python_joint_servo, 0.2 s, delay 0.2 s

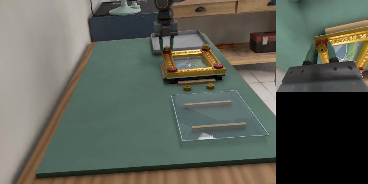R joints 2 42 68 0 70 -108, 625 -24 90, 0 0 -100, -96 -26 0, 31. Torso joints 431. Base. Camera 362 1163 448, 30 -86 -42, -95 -29 -8
arm.servo_j([0.043, 0.739, 1.189, -0.001, 1.214, -1.881])
arm.gripper.move(0.031)
torso.move(0.431)
base.move(0.000, 0.000, 0.000)

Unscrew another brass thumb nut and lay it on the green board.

arm.servo_j([0.043, 0.739, 1.188, -0.001, 1.214, -0.918])
